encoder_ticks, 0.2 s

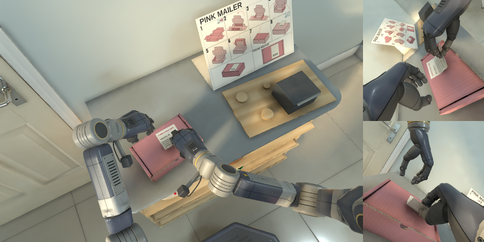R joints -2 20 -49 101 -31 -65 47, 515 49 99, 50 9 -86, 85 13 50, 0, tips 16 45 122, 19 54 125, 5 54 123, -12 48 120, -28 53 109. L joints 19 53 -26 70 56 -95 -64, 587 138 123, 15 2 -99, -19 98 -1, 30, tips 15 -25 125, 21 -69 125, 4 -70 125, -13 -70 121, -28 -72 109. Torso joints 550. Base. Camera 190 149 915, 43 -17 -89, -46 -88 -6
2029,2271,1491,3203,1690,1313,2588,0,16,45,122,19,54,125,5,54,123,-12,48,120,-28,53,109,2267,2651,1751,2840,2682,972,1322,30,15,-25,125,21,-69,125,4,-70,125,-13,-70,121,-28,-72,109,550,0,0,2048

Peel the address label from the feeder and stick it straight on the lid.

2028,2272,1491,3203,1691,1312,2588,0,19,66,111,20,34,115,5,45,118,-12,48,120,-28,54,109,2267,2650,1751,2841,2682,972,1322,30,15,-25,125,21,-70,125,5,-69,125,-13,-70,121,-28,-72,109,549,0,0,2048
